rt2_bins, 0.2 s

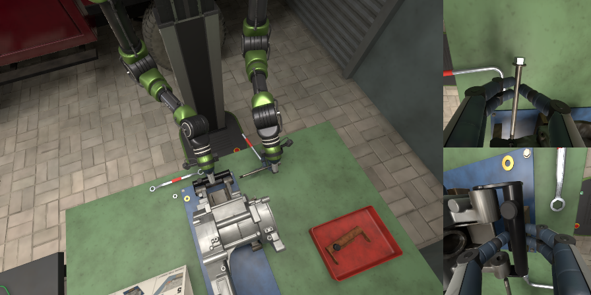R 491 -115 861, 27 0 -96, -96 2 -27, 21, tips 0 -19 144, 12 19 146, -12 19 146. L 526 116 873, 14 0 -99, 99 0 14, 4, tips 0 10 143, 12 -11 145, -12 -10 145. Base. Camera 769 -126 1682, -43 10 -90, 33 94 -5

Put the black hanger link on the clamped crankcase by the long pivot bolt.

0 128 128 129 128 128 130 243 128 128 128 128 128 128 128 128 128 129 124 128 127 128 126 255 128 128 128 128 128 128 128 128 128 128 128 128
